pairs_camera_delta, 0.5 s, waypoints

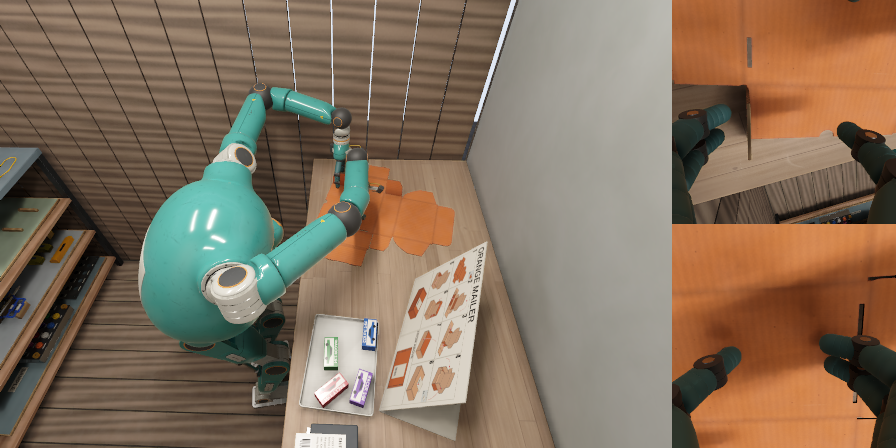R 100 -52 1368, 14 67 73, -29 73 -62, 64, tips 0 -44 144, 12 34 136, -12 40 143. L 21 -182 1425, 1 77 64, -27 61 -74, 90, tips 0 53 146, 12 -50 146, -12 -58 147. Base. Camera 1030, -1 -66 -75

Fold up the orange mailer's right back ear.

R: position x=+5 y=+46 z=-63 rotation rx=+7.1 ry=-2.1 rz=+0.9 grip=-25 thumb thumb_x=+0 thumb_y=+16 thumb_z=-13 index index_x=+0 index_y=-9 index_z=-6 middle middle_x=+0 middle_y=-15 middle_z=-13 | L: position x=+58 y=+18 z=-47 rotation rx=+4.4 ry=+3.2 rz=-3.4 grip=+4 thumb thumb_x=+0 thumb_y=+2 thumb_z=-1 index index_x=+0 index_y=-5 index_z=+0 middle middle_x=+0 middle_y=+3 middle_z=+0 | base forward=+0 left=+0 turn_left=+0.0
